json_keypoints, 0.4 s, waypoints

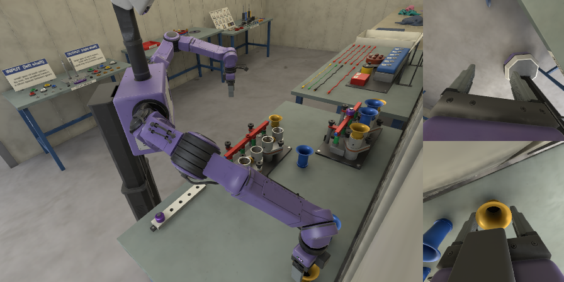R 462 -610 51, -1 -1 -100, -87 -50 1, 73. L 467 380 169, 0 0 -100, -27 -96 0, 78. Base. Camera 211 -919 781, 6 81 -59, 98 -15 -10
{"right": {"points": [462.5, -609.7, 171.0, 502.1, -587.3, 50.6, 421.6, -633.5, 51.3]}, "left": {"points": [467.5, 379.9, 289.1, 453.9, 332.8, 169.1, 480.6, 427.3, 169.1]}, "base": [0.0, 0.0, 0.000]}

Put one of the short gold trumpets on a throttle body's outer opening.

{"right": {"points": [463.1, -607.5, 183.8, 497.1, -588.4, 63.5, 427.9, -628.1, 64.1]}, "left": {"points": [467.7, 380.0, 288.9, 454.1, 332.8, 168.9, 480.8, 427.4, 169.0]}}
